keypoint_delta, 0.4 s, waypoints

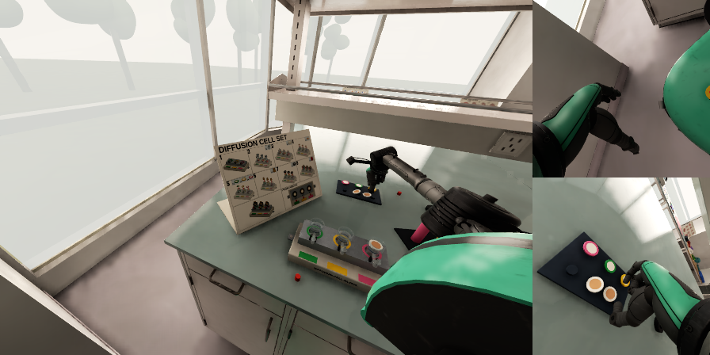R 485 449 635, 19 97 -14, 39 5 92, 25, tips 17 19 106, 17 75 107, 6 43 74, -10 40 66, -21 39 59. L -311 924 -182, -7 98 -20, 47 -14 -87, 96, tips 15 12 123, 21 -106 124, 4 -106 125, -13 -107 122, -28 -104 102. Base. Head -32 28. Camera 1343, 3 54 84, 100 -5 0

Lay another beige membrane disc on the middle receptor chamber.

R501536499503499500502499501m500500500r500500500l500500500 L500500500 B500500500
